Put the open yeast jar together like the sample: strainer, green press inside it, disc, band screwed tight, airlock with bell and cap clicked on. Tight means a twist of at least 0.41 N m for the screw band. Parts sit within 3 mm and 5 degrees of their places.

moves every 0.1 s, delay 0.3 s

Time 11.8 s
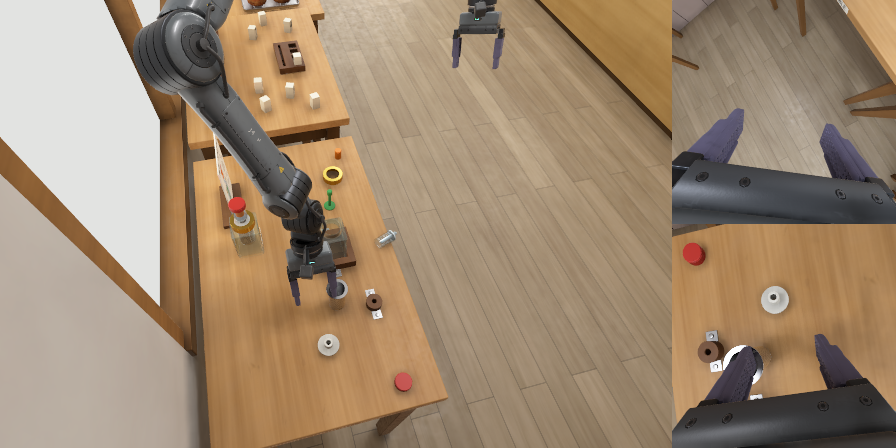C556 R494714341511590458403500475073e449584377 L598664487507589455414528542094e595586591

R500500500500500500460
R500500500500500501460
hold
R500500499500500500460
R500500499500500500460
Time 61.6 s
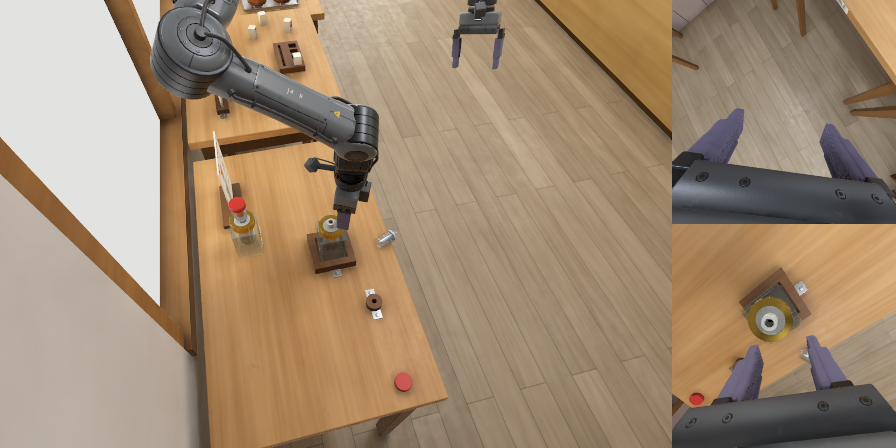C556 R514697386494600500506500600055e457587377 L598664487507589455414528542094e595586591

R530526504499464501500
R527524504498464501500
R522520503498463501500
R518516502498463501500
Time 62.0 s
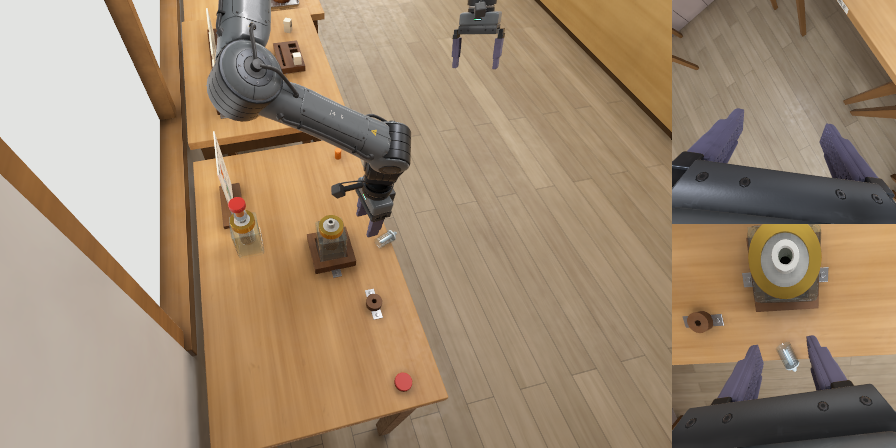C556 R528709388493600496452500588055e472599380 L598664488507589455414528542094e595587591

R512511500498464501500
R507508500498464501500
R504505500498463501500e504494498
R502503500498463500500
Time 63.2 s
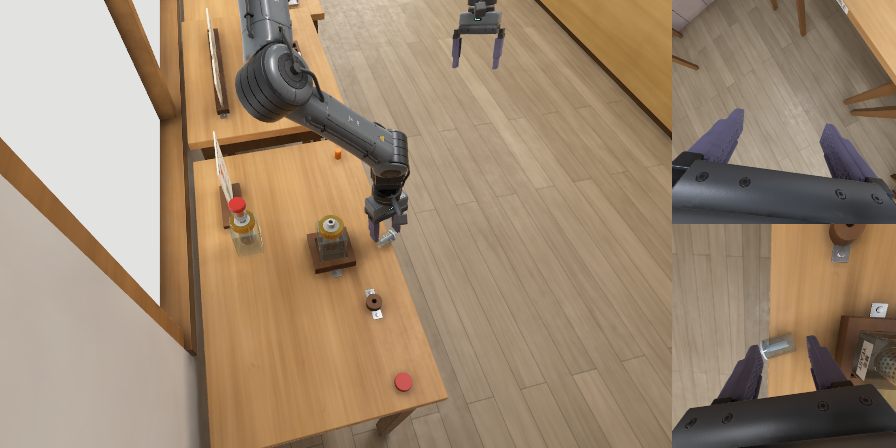C556 R538719389509598485415500448055e480599381 L598664487507589455414528542094e595586591

R500502501499463498500
R502502501499464498500
R501503502499464498500
R500503502500463498500
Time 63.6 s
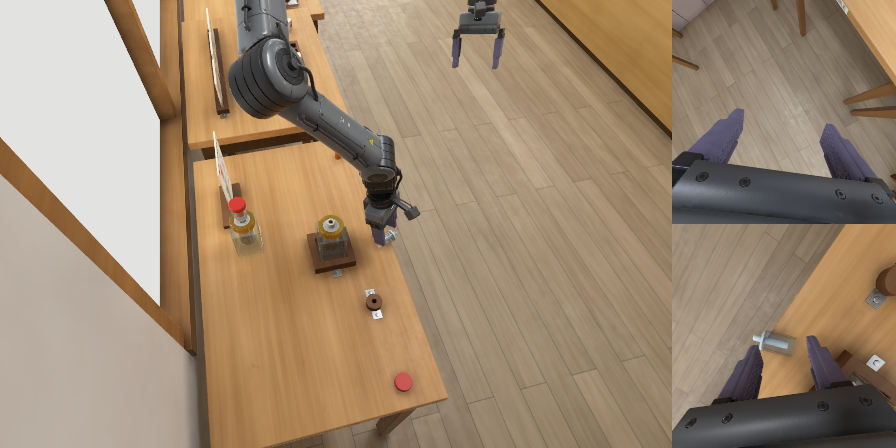C556 R538720390518598491455501411055e478595380 L598664488507589455414528542094e595586591

R500502502500463498500
R500502502500465498500
R501502503501469498500
R500502501501474499500
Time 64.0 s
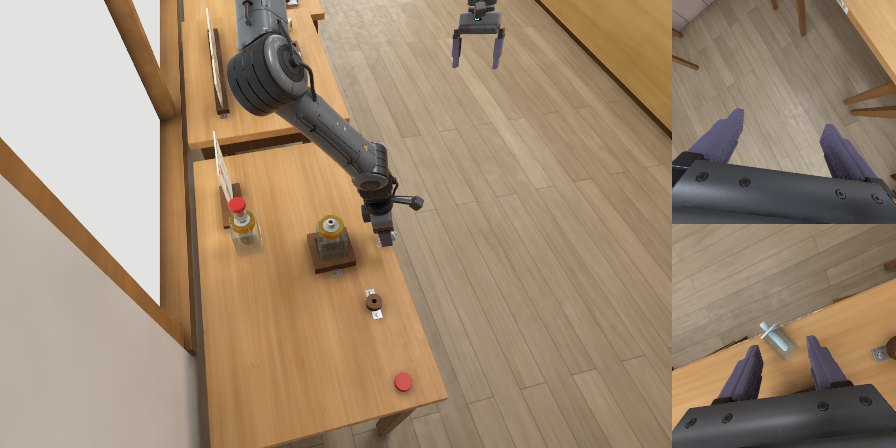C556 R539722390523597503510500400055e478593379 L598664488507589455414528542094e595586591

R499501501500481499500
R500501501500488499500
R499501501500494500500
hold
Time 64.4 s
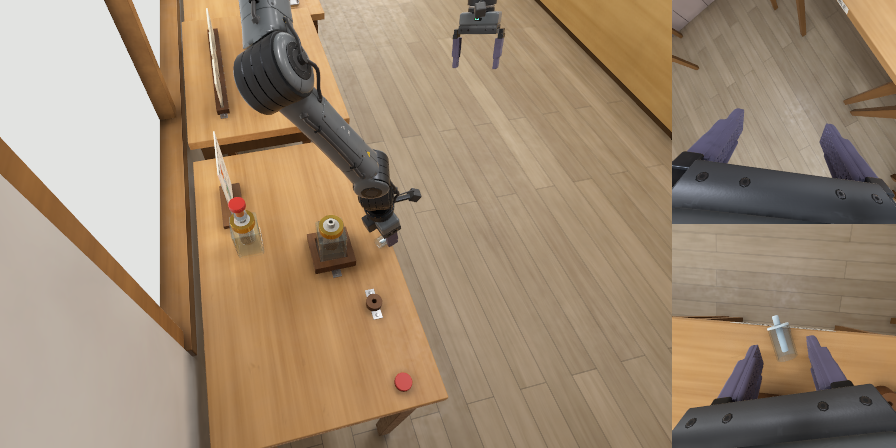C556 R539722391522597513551500414055e481592379 L598664487507589455414528542094e595586591

hold
hold
R502509502500501500500
R503517504
R504520506500501500500
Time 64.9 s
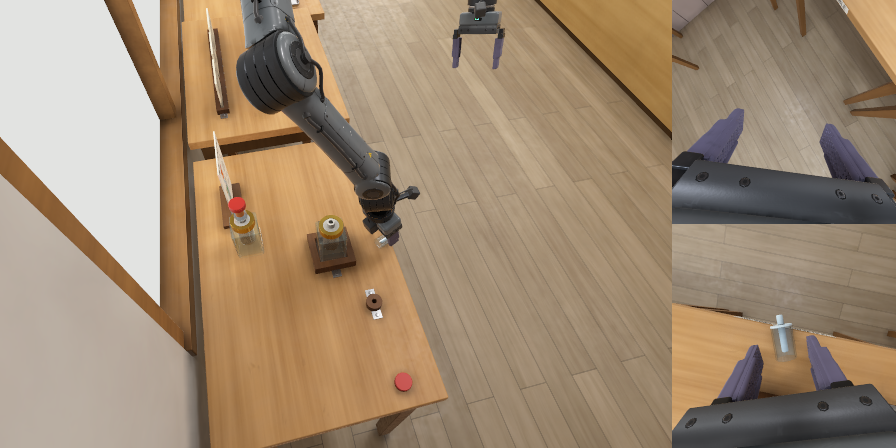C556 R538723391521597515558500419055e482592379 L598664487507589455414528542094e595586591

R505518504500501500500
R503515502
R502511502
R501507501
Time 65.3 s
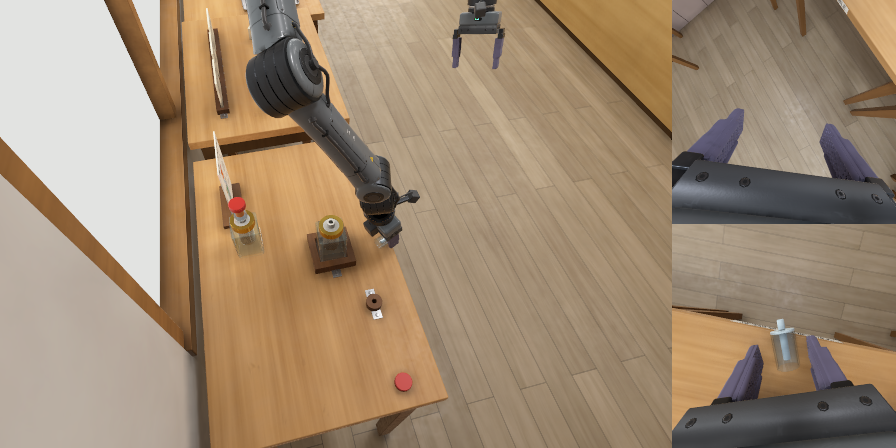C556 R540729393522597515557500418055e485597381 L598664488507589455414528542094e595586591

hold
hold
R500499500500500500460
R500500500500500500460
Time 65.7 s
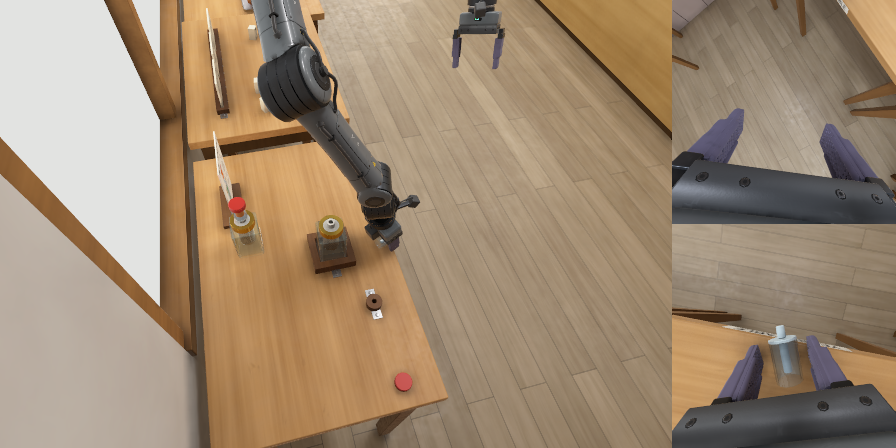C556 R541734394521597515557500418055e488601384 L598664488507589455414528542094e595586591

R500500500500500500460
hold
R499500500500500500460
R500500500500500500465
R500500500
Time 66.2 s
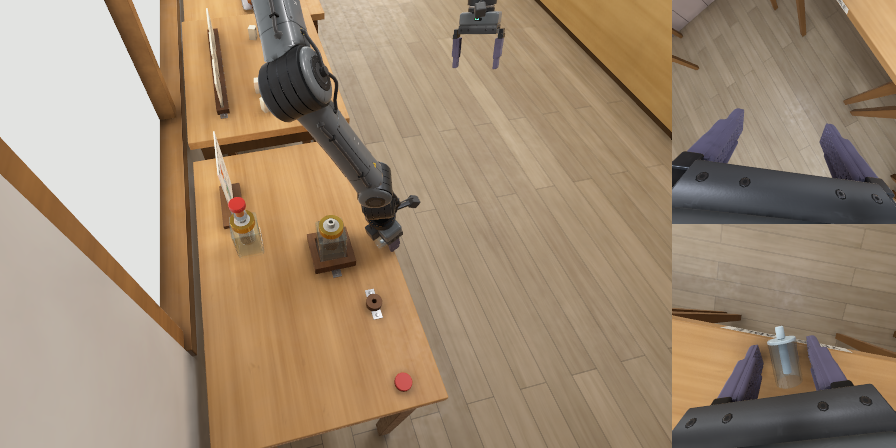C556 R541734394522596515557500418049e488601384 L598664487507589455414528542094e595586591

hold
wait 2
R499489499498507503500e501490495
R499477498496516507500
R499466496495524511500
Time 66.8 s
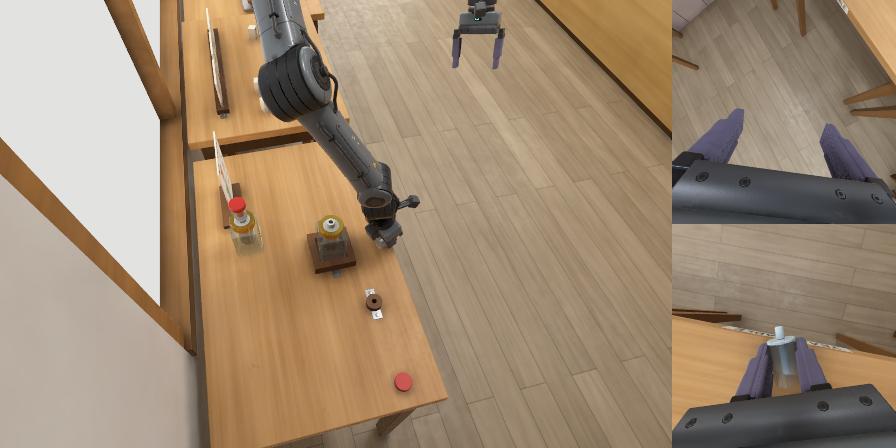C556 R541734394522596515557500418030e488601384 L598664488507589455414528542094e595586591

R497460497495529514500
R494458498496531516500
R491459498498532517500
R485463497500533517500
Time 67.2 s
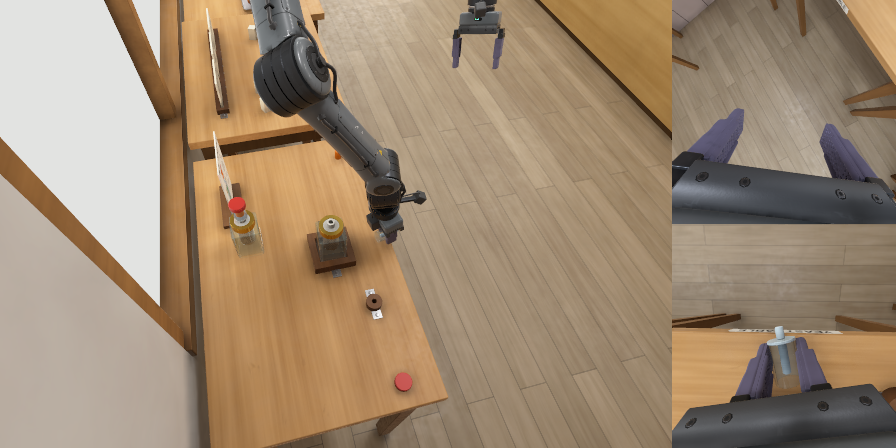C556 R540725393514599506538500407030e487594381 L598664487507589455414528542094e595586591

R480467496502533517500
R474473497504533517500
R470477497507534516500
R467481497509534515500
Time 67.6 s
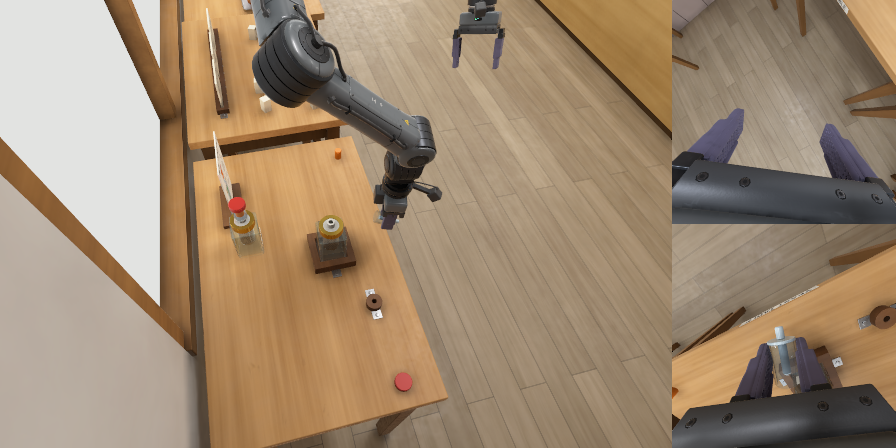C556 R535705392489599502484500401030e488587378 L598664488507589455414528542094e595586591

R466482496510533514500
R468483497511532512500
R470482497513533511500
R470482497515533509500
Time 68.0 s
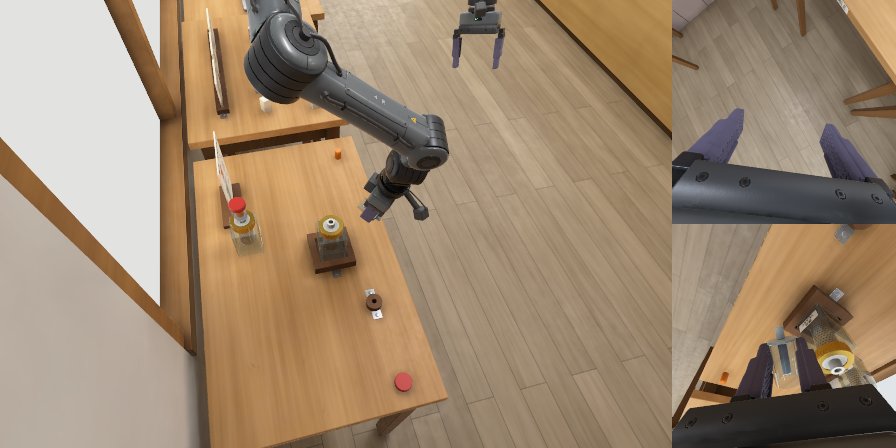C556 R523696390473594519442500418030e485585377 L598664488507589455414528542094e595586591

R472482497515532506500
R476485497515531505500
R481488498515529503500
R487491499514527501500
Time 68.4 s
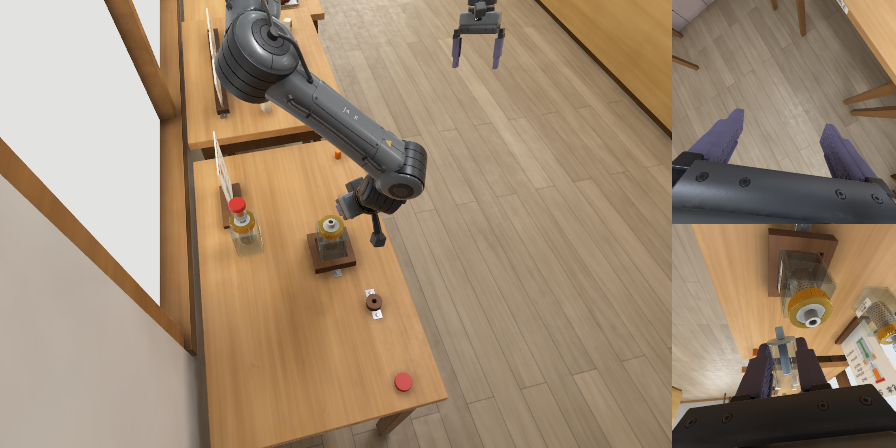C556 R510688389476583550410500457030e474583375 L598664488507589455414528542094e595586591

R491495499512525499500
R496498499511523498500
R499500499510522498500
R501502499509520498500
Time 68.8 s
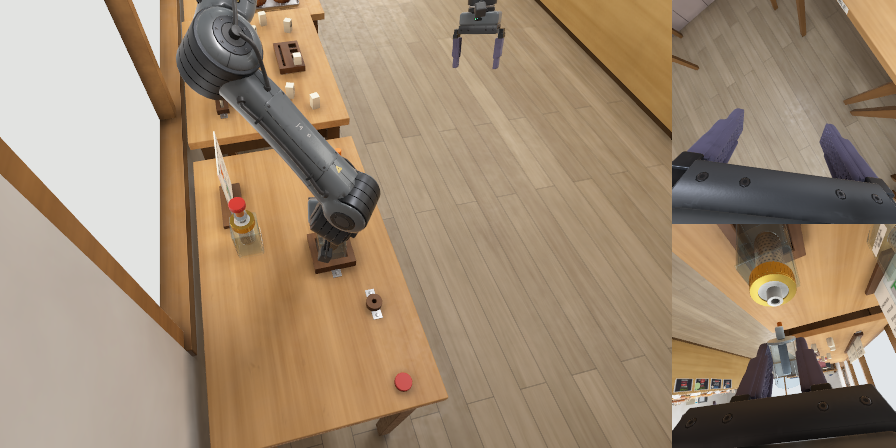C556 R501683388500568573400500500030e462582375 L598664487507589455414528542094e595586591

R502503500508518497500
R504504500507517496500
R504505499507516496500
R504505498507516495500e481500506
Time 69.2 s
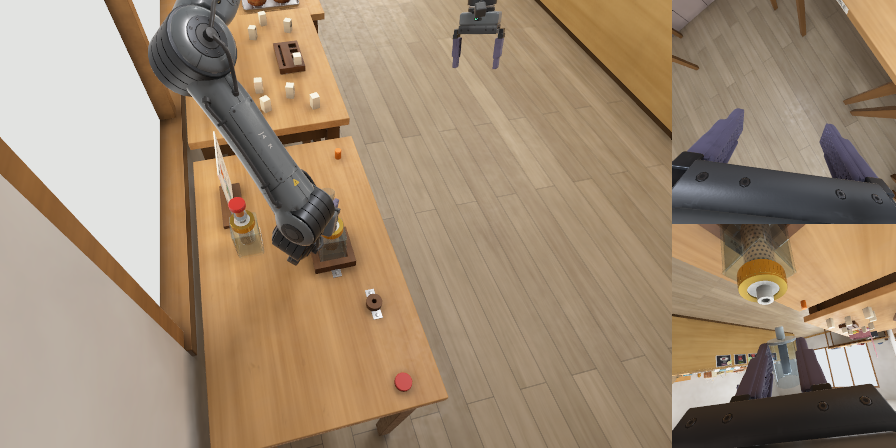C556 R500683387527556578406499533030e453582376 L598664487507589455414528542094e595586591

R505505498506516495500e481503507
R505503498506517495500e481508509
R504504499506517494500
R504504499505517493500
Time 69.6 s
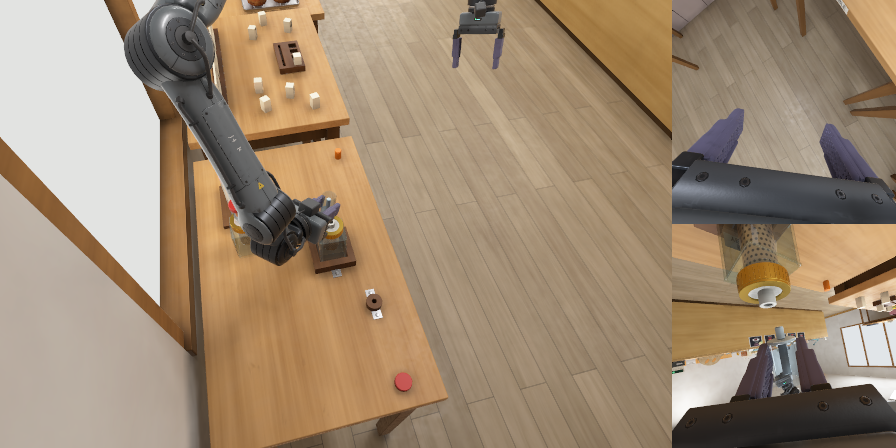C556 R502685387549545575417499555030e445582378 L598664487507589455414528542094e595586591

R504505498505517494500
R503504497504515495500
R502503498503511495500
R501502499502506497500
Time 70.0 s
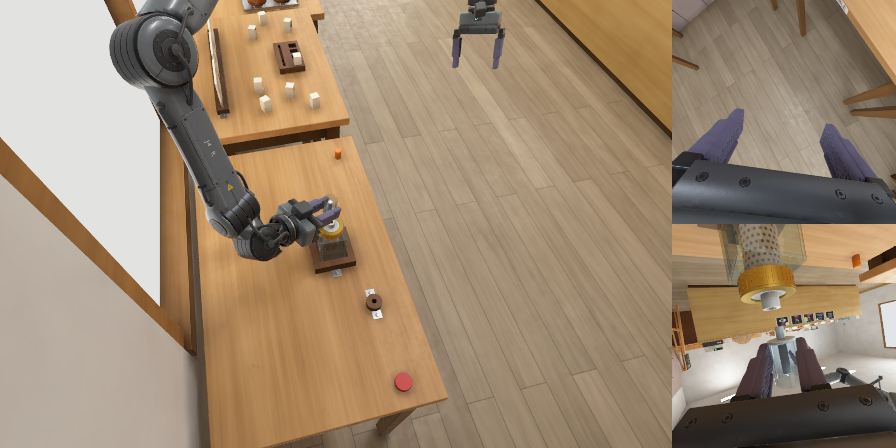C556 R503686386569534564432500574030e437588383 L598664487507589455414528542094e595586591

hold
hold
hold
R500504500499500500500
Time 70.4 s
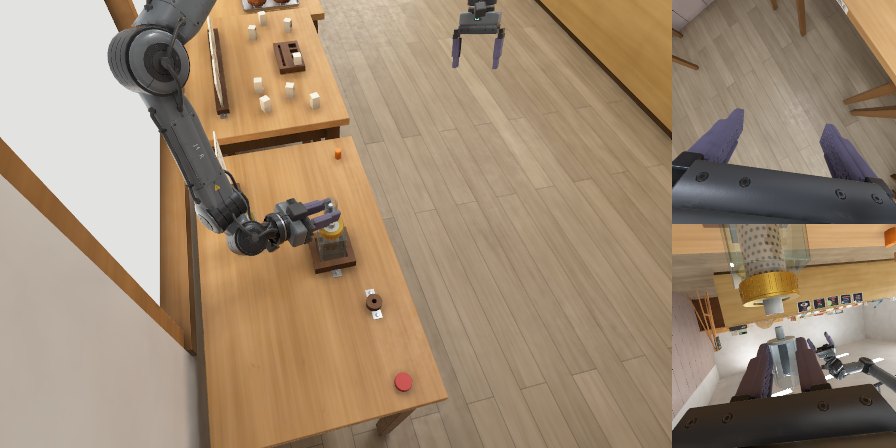C556 R504687385581526553445499584030e431595388 L598664488507589455414528542094e595586591

R500508500
R500509500
R500508500
R500506500
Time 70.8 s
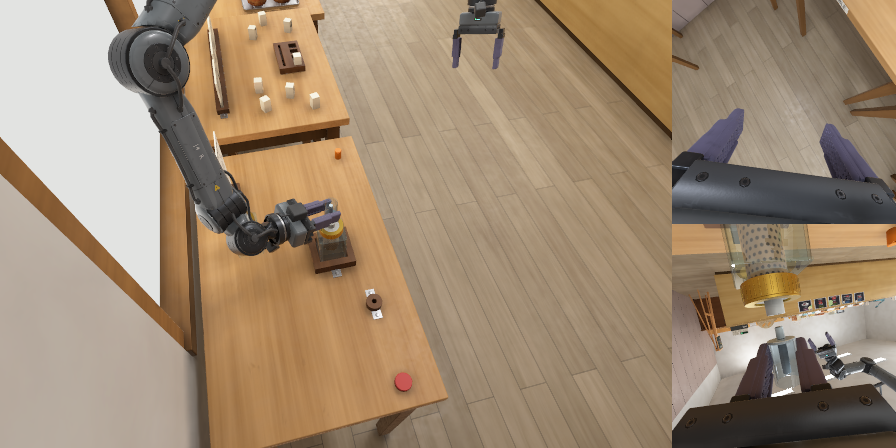C556 R504688385581526553445500584030e431595388 L598664487507589455414528542094e595586591

R500505500
R500504500
hold
hold
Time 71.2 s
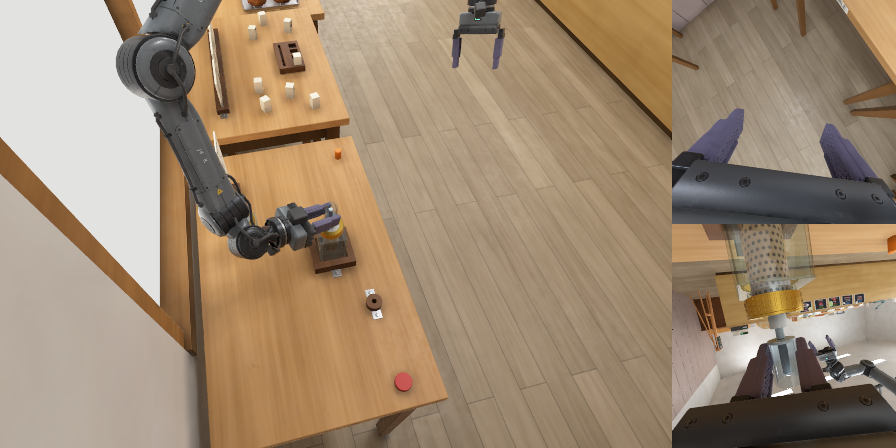C556 R504691385581526553445500584030e432598390 L598664487507589455414528542094e595586591

hold
R500502499
R500506499
R500508500
R500508500
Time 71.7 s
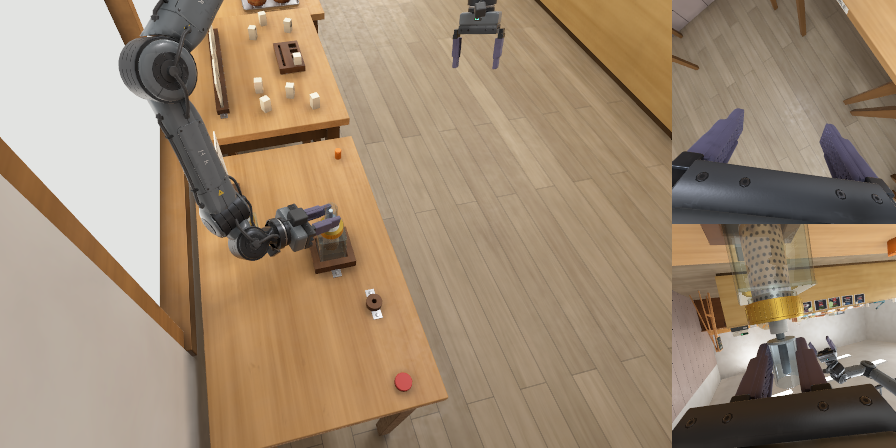C556 R504692385581527553445500584030e432599390 L598664487507589455414528542094e595586591

R500509499
R500511499
R500511499
hold
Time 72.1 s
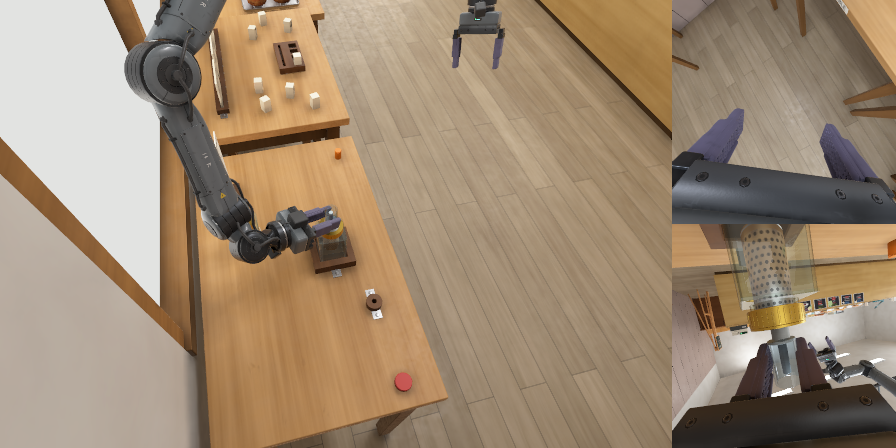C556 R504694385581525553445500583030e434602391 L598664487507589455414528542094e595586591

R500512500
hold
R500511500
R500506500
R500501499499502502518
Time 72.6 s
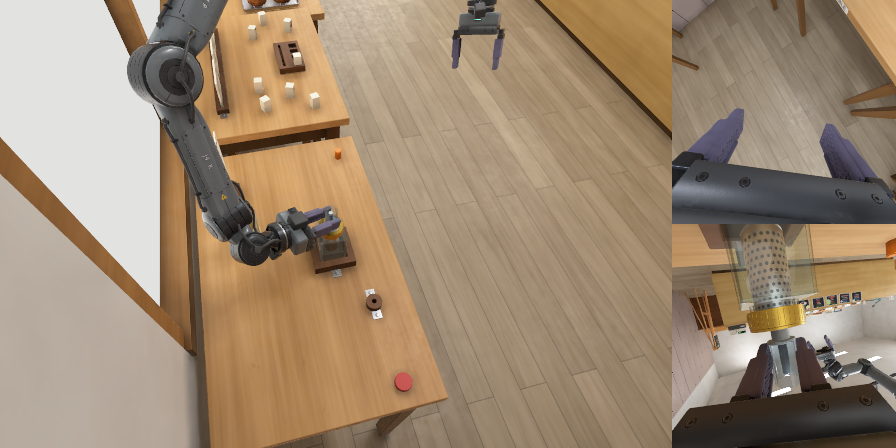C556 R504694385580524554444500583030e434603391 L598664487507589455414528542094e595586591

R500500499499502501500
hold
hold
hold
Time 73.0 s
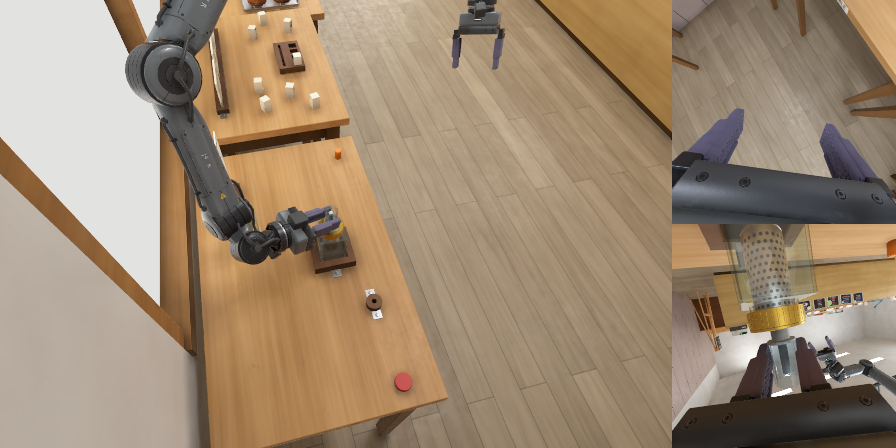C556 R504694385581525553445499583030e434602391 L598664488507589455414528542094e595587591

hold
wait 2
R499489501498495503500
R498477502496489506495
R498465502494482508500
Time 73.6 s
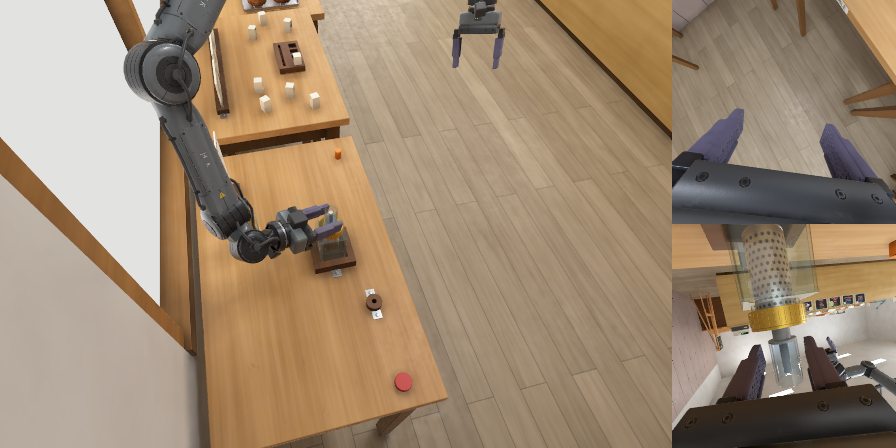C556 R504694385581526552446500584048e433601391 L598664488507589455414528542094e595586591

R497461506492478509500
R495470509491478508500
R494482512491479508500
R494488515491480507500
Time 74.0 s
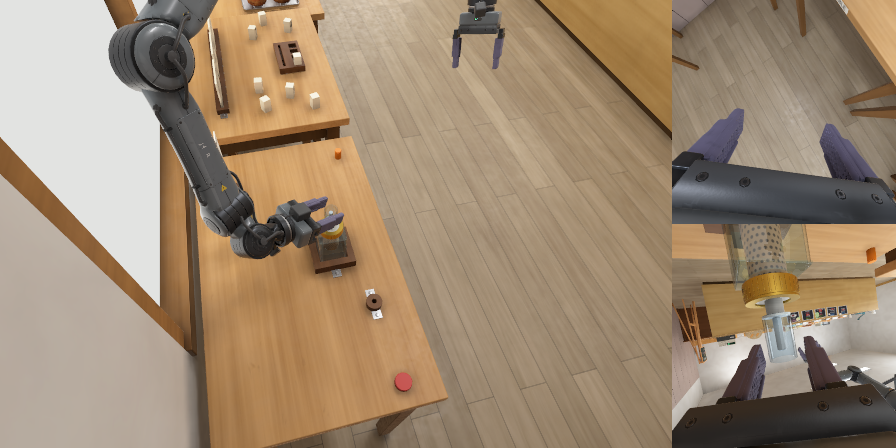C556 R503685386570535562433500575048e436586383 L598664487507589455414528542094e595586591

R495495520489477506500
R495504526487473506500
R495511531485470506500
R495517532483469504500
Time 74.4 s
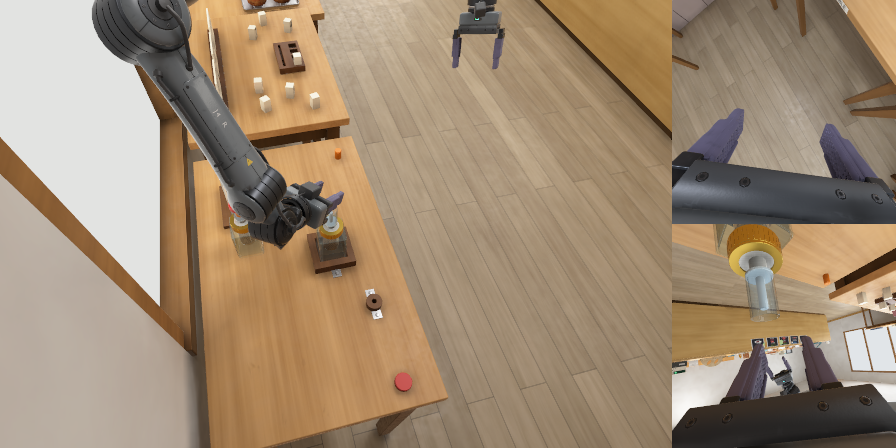C556 R501675391540554574412500548043e441571377 L598664487507589455414528542094e595586591

R496520532482468502500
R497521532483468500500
R499521531483469497500
R499522530483469495500
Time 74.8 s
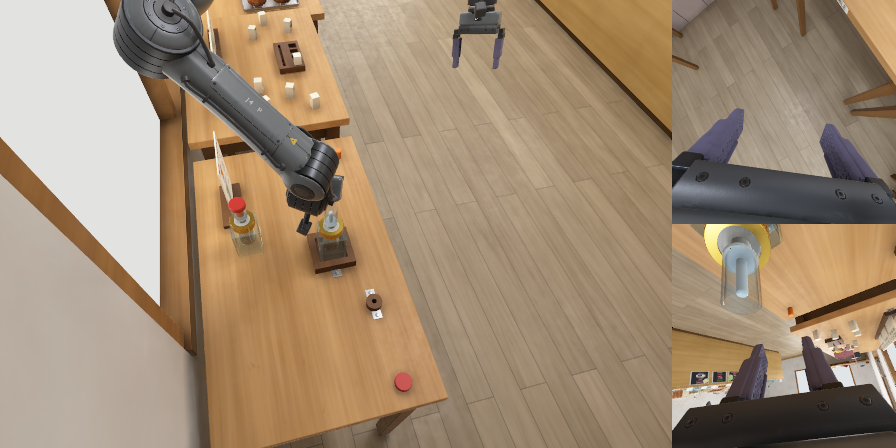C556 R499680402508571570401500511043e445576377 L598664487507589455414528542094e595586591

R499521530483469494500
R501520530484470492500
R503520529485470490500
R503520529486469488500e514525508
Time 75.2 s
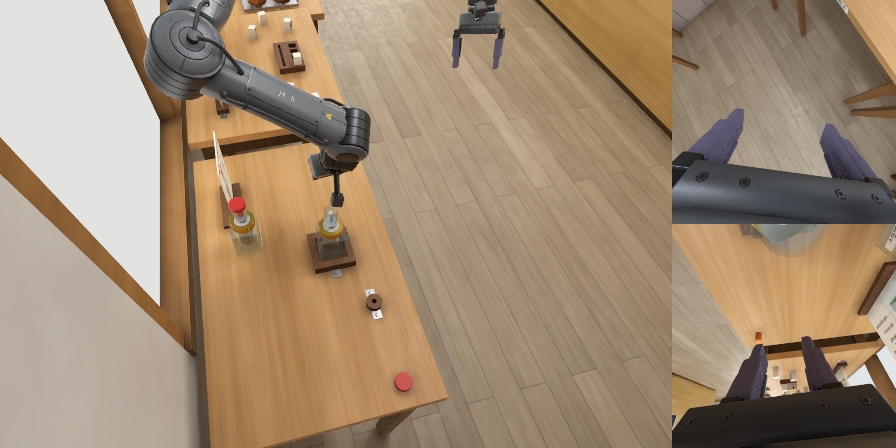C556 R498689416482587547407501463043e451586378 L598664487507589455414528542094e595586591

R504520530488469486500
R505519530490470485500
R505518531492471485500
R505517530494473484500
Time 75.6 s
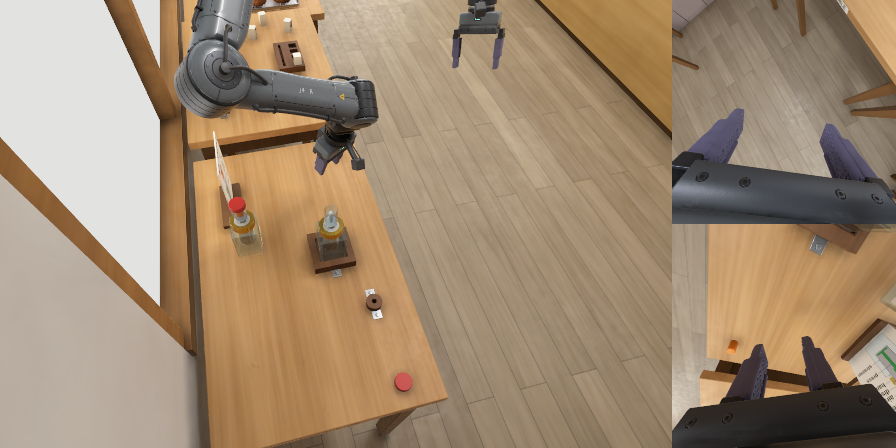C556 R499698430482597516434500425043e457598381 L598664488507589455414528542094e595586591

R505516528496475485500
R504514526498476486500
R505512526499477486500
R506513526500477485500
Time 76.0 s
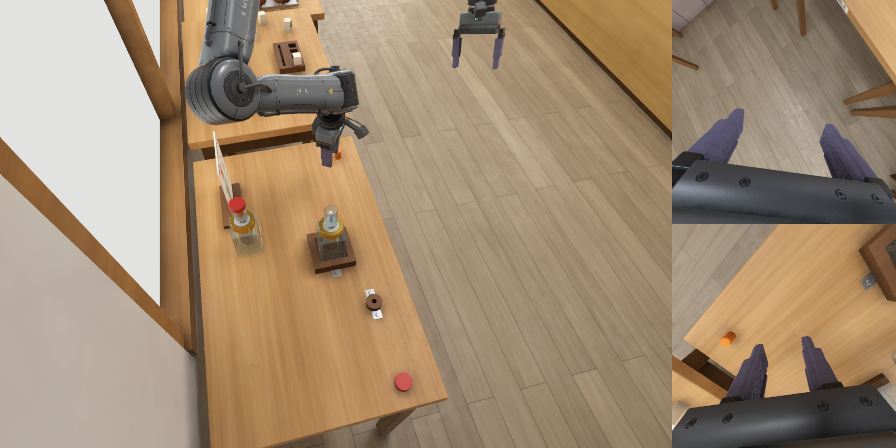C556 R501706443502600500473501404043e457607386 L598664488507589455414528542094e595586591

R506515530502474484500
R506515530503473484500
R506513528504476485500
R504510522504482488500
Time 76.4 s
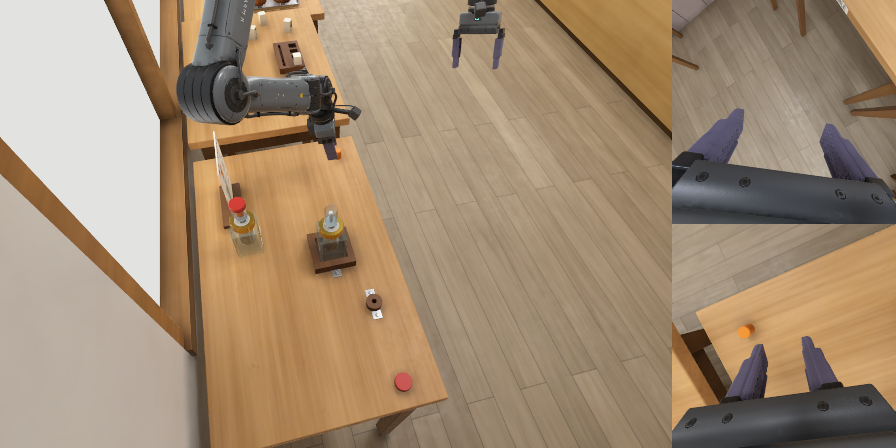C556 R503712456521598503510501400043e453609388 L598664487507589455414528542094e595586591

R502507516504487492500
R501504509503492496500
R501501503501497498500
hold
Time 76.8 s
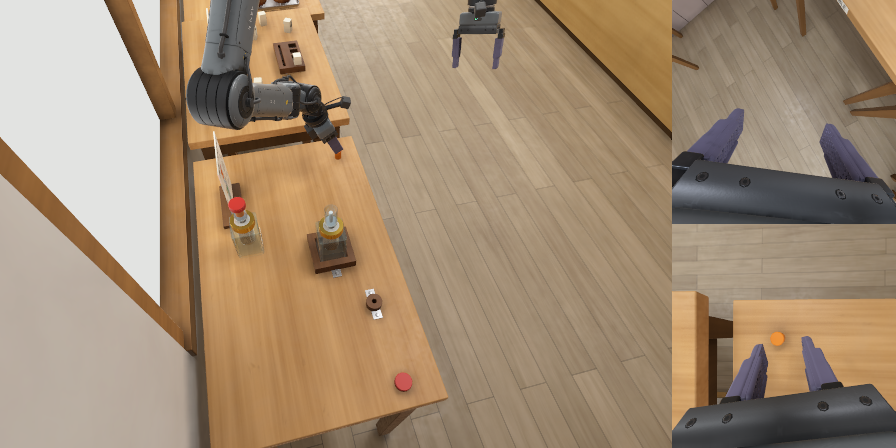C556 R504718468538591518544500410043e454615392 L598664488507589455414528542094e595586591

hold
hold
R504507501
R507514502
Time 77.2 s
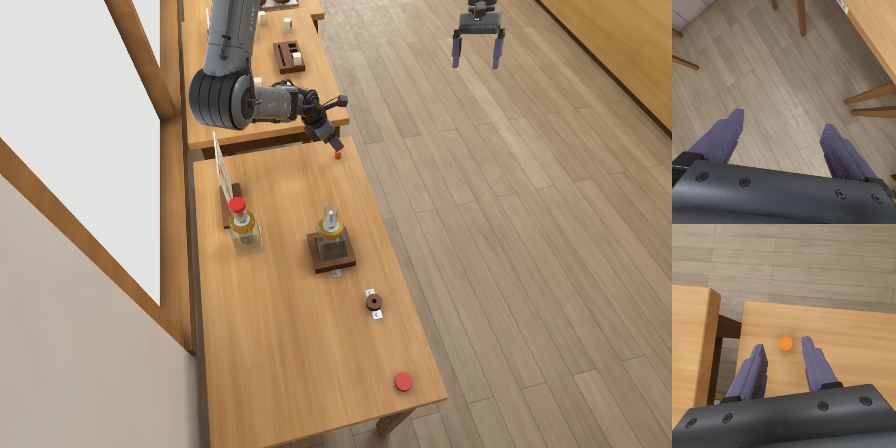C556 R505719471540589523550500413043e455615392 L598664487507589455414528542094e595586591

R508516503
R507514503
R505511503
R504509503
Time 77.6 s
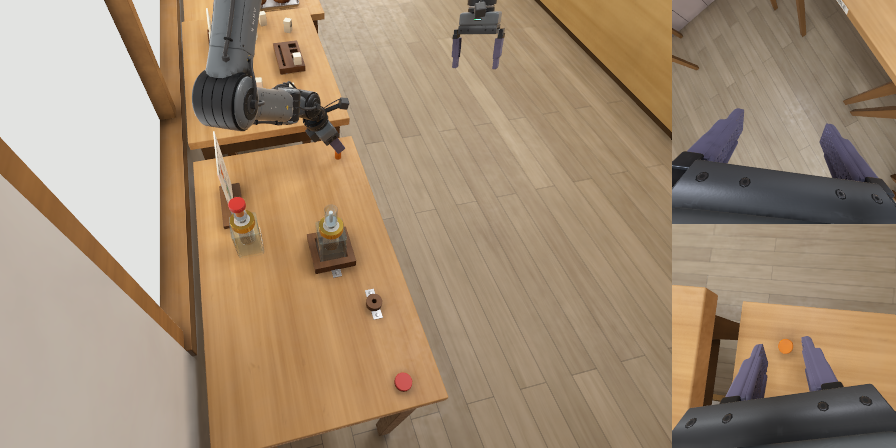C556 R506722471540589523550500413043e456617394 L598664488507589455414528542094e595586591

hold
hold
hold
R500500500500499500460
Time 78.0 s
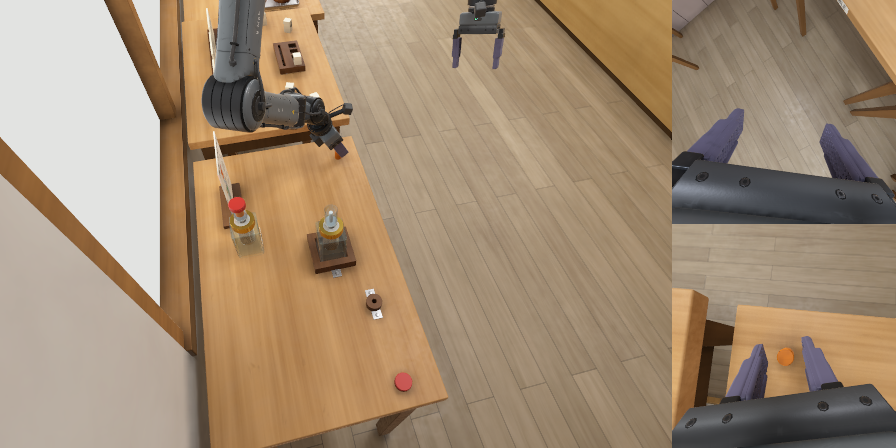C556 R509727472540589523550500413043e458621397 L598664488507589455414528542094e595586591

R500500500500499500460
R500500499500500500460
hold
hold
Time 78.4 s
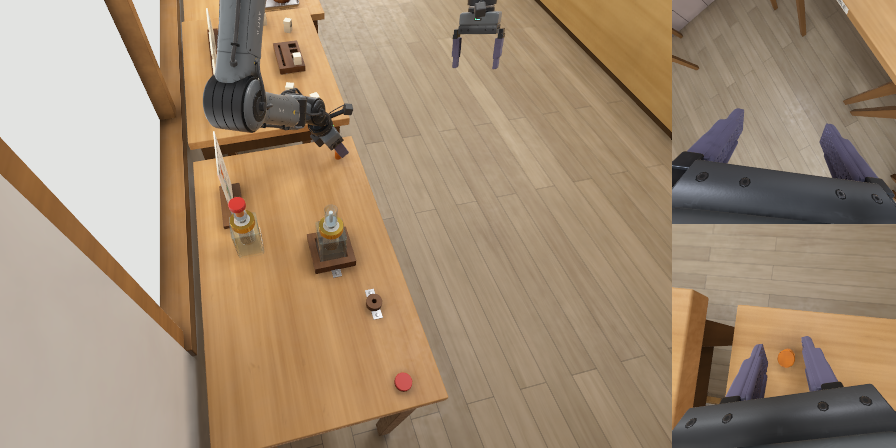C556 R509727473540589523550500414043e458621397 L598664487507589455414528542094e595586591

R500500500500500500466
hold
hold
hold
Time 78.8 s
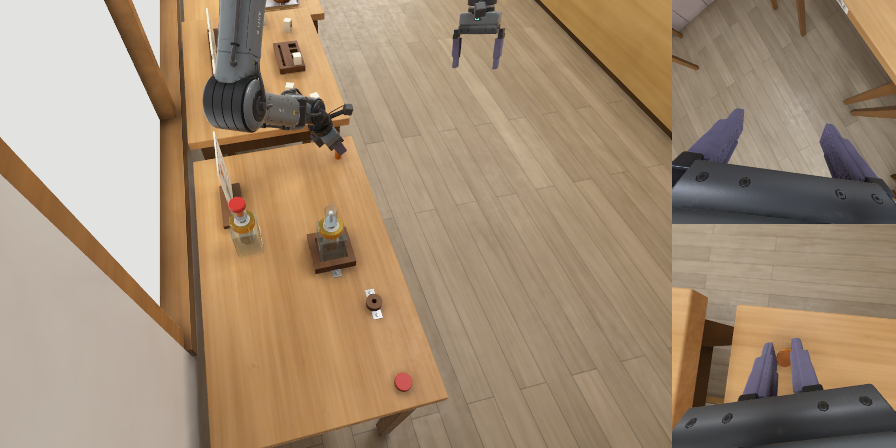C556 R509727472540589523550500414020e458621397 L598664488507589455414528542094e595586591

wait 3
R500489499500501500500
R500478496500503500500
R500471484500509500500
R499468471500515500500
R498468461500520500500
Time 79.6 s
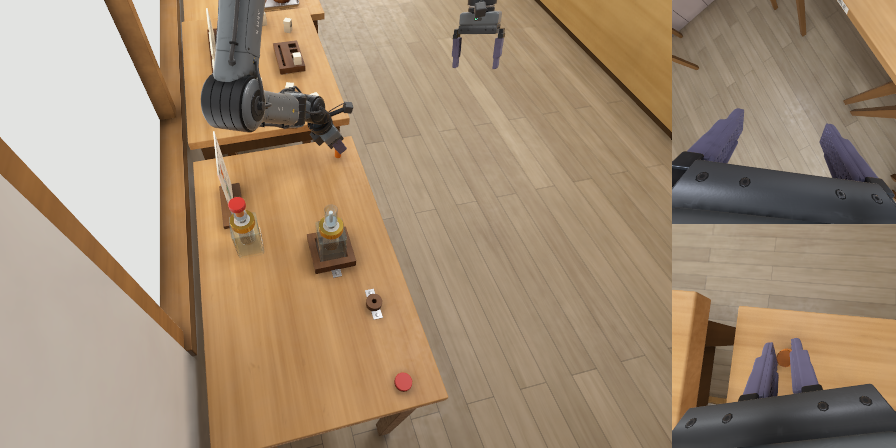C556 R509724472540589523549500413020e458620396 L598664488507589455414528542094e595586591

R499470456500523499500
R499472454500524499500
R498473453500525500500
R498473453500525500500
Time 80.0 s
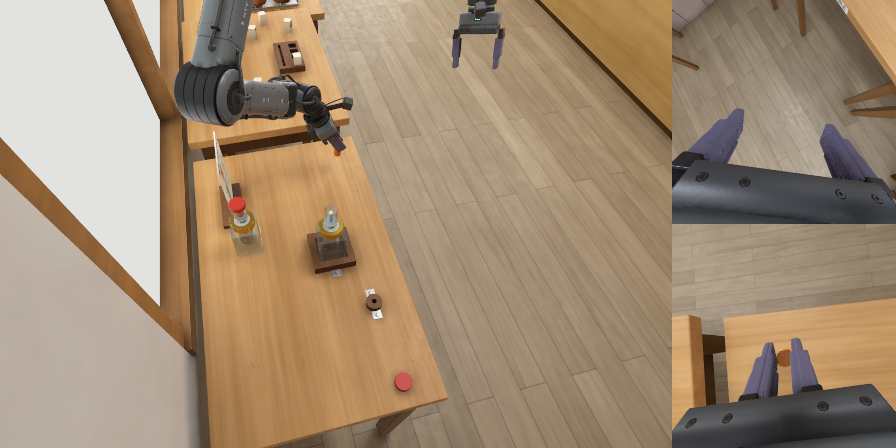C556 R508710458544589512526500404020e451610389 L598664487507589455414528542094e595586591

R497473453500524500500
R497473453499524500500
R497473453499525500500
R497473454500525500500
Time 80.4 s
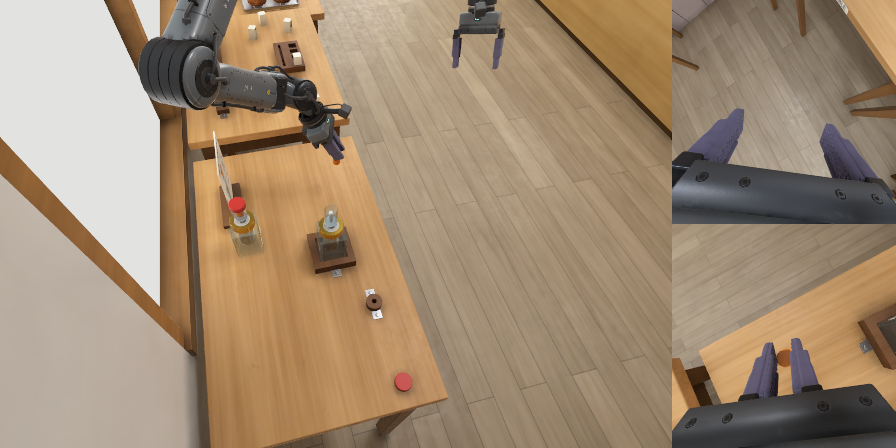C556 R507698438546589496489501401020e444596383 L598664488507589455414528542094e595586591

R496473454500524500500
R496473454500524500500
R496474455500525500500
R496474455500525500500
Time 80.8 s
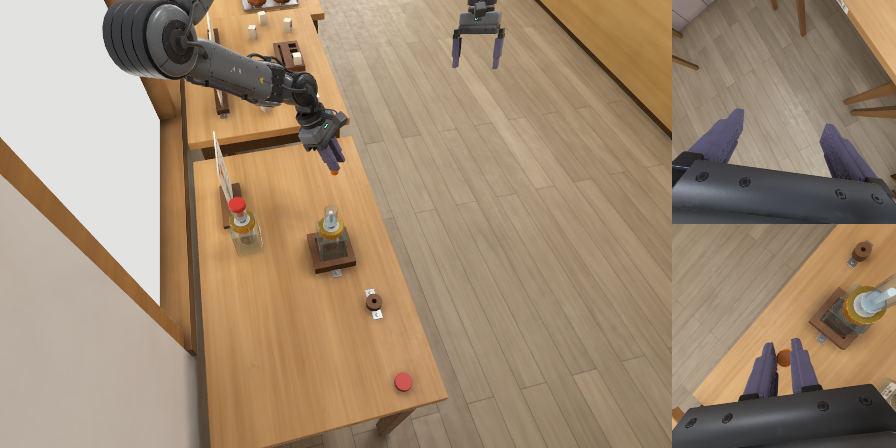C556 R506686417541589479453501412020e440579379 L598664488507589455414528542094e595586591

R496474455500524500500
R495479458500522500500
R495486464500520501500
R496498474500515501500
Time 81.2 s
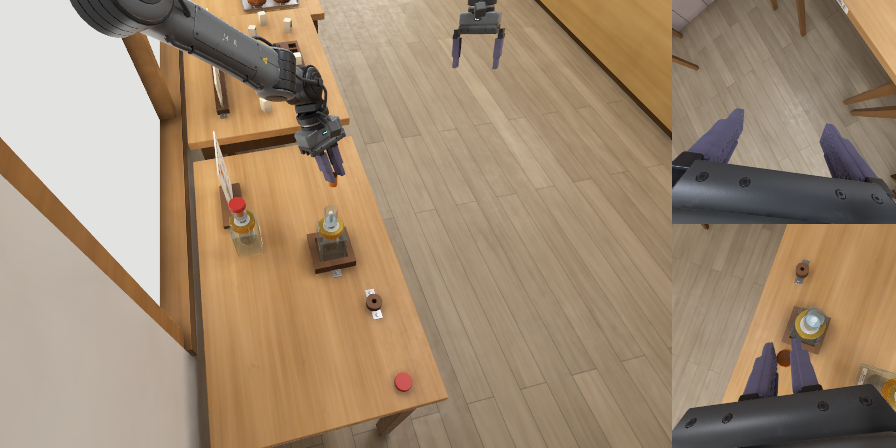C556 R504674397531589465424501435020e437562378 L598664488507589455414528542094e595586591

R497509483500510500500
R498515493501505500500
R499515499
R500509501
